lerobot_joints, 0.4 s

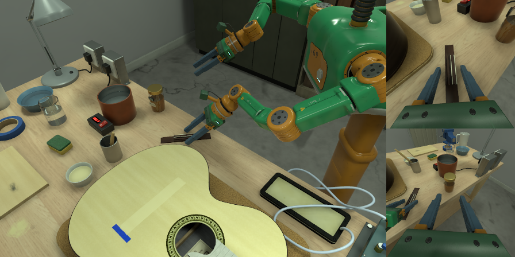R joints 89 67 -101 133 -156 63 83, 471 -190 160, 84 5 -54, 6 -100 -1, 46. L joints 56 4 -83 73 8 -73 -97, 515 2 14, 75 4 -66, 6 -100 0, 50. Torso joints 862. Camera 469 706 700, 3 -73 -68, -100 2 -6
{"right_j1.pos": 89.4, "right_j2.pos": 66.7, "right_j3.pos": -100.7, "right_j4.pos": 132.6, "right_j5.pos": -155.5, "right_j6.pos": 62.9, "right_j7.pos": 82.8, "right_grip.pos": 58, "left_j1.pos": 56.1, "left_j2.pos": 3.5, "left_j3.pos": -83.4, "left_j4.pos": 72.9, "left_j5.pos": 7.9, "left_j6.pos": -72.8, "left_j7.pos": -97.0, "left_grip.pos": 62, "t1.pos": 861.9}

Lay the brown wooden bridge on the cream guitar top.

{"right_j1.pos": 89.5, "right_j2.pos": 66.8, "right_j3.pos": -100.7, "right_j4.pos": 132.8, "right_j5.pos": -155.5, "right_j6.pos": 63.0, "right_j7.pos": 82.8, "right_grip.pos": 58, "left_j1.pos": 56.1, "left_j2.pos": 3.6, "left_j3.pos": -83.3, "left_j4.pos": 72.9, "left_j5.pos": 8.1, "left_j6.pos": -72.8, "left_j7.pos": -97.0, "left_grip.pos": 12, "t1.pos": 861.9}
